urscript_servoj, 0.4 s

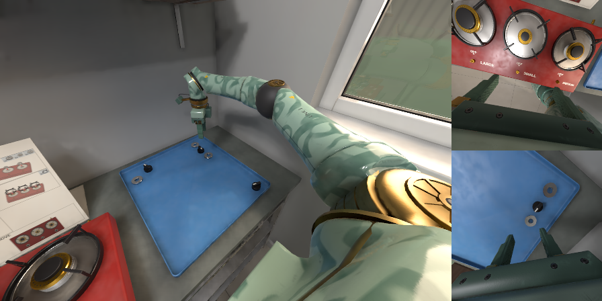R joints 102 34 -98 50 -117 107 -64, 625 -342 156, 0 1 -100, 72 -70 0, 52. L joints 158 73 -130 122 154 -121 86, 358 353 283, 0 0 -100, 0 -100 0, 110. Torso joints 333. Base. Head -41 40. Camera 133 -56 519, 58 -50 -64, -65 -76 0
servoj([1.7772, 0.5963, -1.7155, 0.8768, -2.0382, 1.8590, -1.1153]) # right
rq_move(135) # right
servoj([2.7563, 1.2753, -2.2765, 2.1287, 2.6944, -2.1129, 1.5023]) # left
rq_move(0) # left
set_torso([0.333])
set_base([0.000, 0.000, 0.0000])
set_head([-0.7086, 0.6970])

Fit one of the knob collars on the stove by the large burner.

servoj([1.7778, 0.5943, -1.7162, 0.8770, -2.0392, 1.8598, -1.1135]) # right
servoj([2.7561, 1.2785, -2.2771, 2.1270, 2.6937, -2.1145, 1.4998]) # left
set_base([0.004, -0.042, -0.0001])
